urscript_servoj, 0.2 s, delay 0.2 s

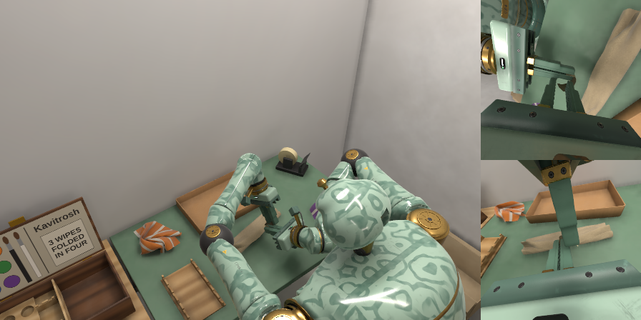R joints 107 19 -116 135 52 -117 -27, 494 -30 82, 88 19 -44, 22 -98 0, 2. L joints 102 -1 -81 60 155 -128 33, 503 -48 110, -43 -11 -90, 87 20 -44, 20. Torso joints 201. Base. Camera -163 510 1087, 64 -43 -64, -58 -81 -4
servoj([1.8716, 0.3371, -2.0305, 2.3609, 0.9043, -2.0352, -0.4652]) # right
rq_move(251) # right
servoj([1.7864, -0.0152, -1.4214, 1.0411, 2.7122, -2.2427, 0.5797]) # left
rq_move(209) # left
set_torso([0.201])
set_base([0.000, 0.000, 0.0000])

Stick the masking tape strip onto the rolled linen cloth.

servoj([1.8722, 0.3372, -2.0307, 2.3611, 0.9045, -2.0335, -0.4666]) # right
rq_move(254) # right
servoj([1.7888, -0.0314, -1.4222, 1.0180, 2.7132, -2.2459, 0.5755]) # left
set_base([0.000, 0.000, -0.0003])
